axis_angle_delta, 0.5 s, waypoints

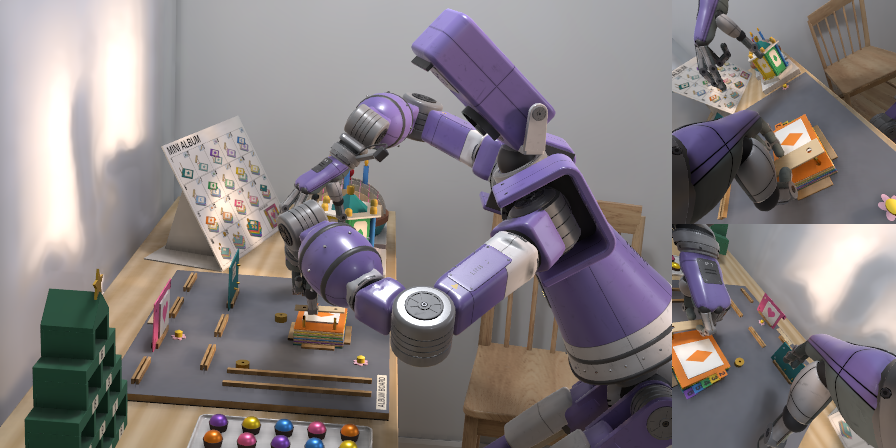R 479 -104 174, 0 -1 -100, 91 43 0, 96, tips 15 -12 123, 24 106 124, 6 107 125, -10 40 66. L 463 110 77, -5 -1 -100, -8 100 -1, 9, tips 18 -30 106, 18 -63 108, 6 -45 63, -10 -42 56. Base. Camera 365 1854 763, 4 -96 -28, -100 -5 6

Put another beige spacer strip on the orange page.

right thumb: 0.0 0.0 0.0; index: 0.0 0.0 0.1; middle: 0.0 0.0 0.0; ring: 0.0 0.0 0.0
left position: 0.0 0.2 -1.5; rotation: 0.90 -0.13 -0.41 2.4; gripper: 0.0; thumb: 0.1 -0.8 -0.4; index: 0.2 0.8 -0.4; middle: 0.0 0.0 0.0; ring: 0.0 0.0 0.0
base: 0.0 0.0 0.0
